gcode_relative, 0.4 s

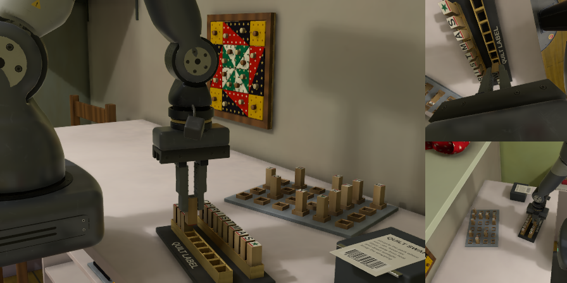R 311 -68 84, 0 1 -100, -98 18 0, 15. Base. Camera -77 -730 351, 53 82 -21, 84 -54 1

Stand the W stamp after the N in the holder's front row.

G91 G1 X-0.1 Y0.4 Z-20.7 A0.0 B0.0 C0.0 S0.0
